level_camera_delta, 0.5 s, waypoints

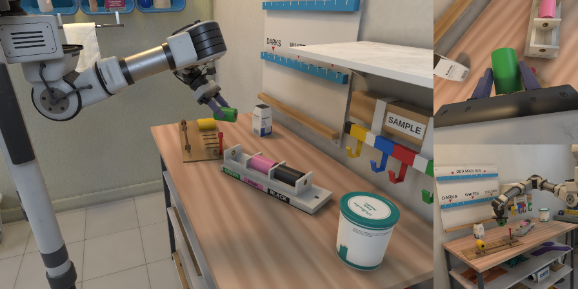R 21 356 1050, 66 69 -30, -43 1 -90, 49. Base. Camera 1307, -1 42 91, 100 3 0

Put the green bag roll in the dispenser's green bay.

R547516350499538500494
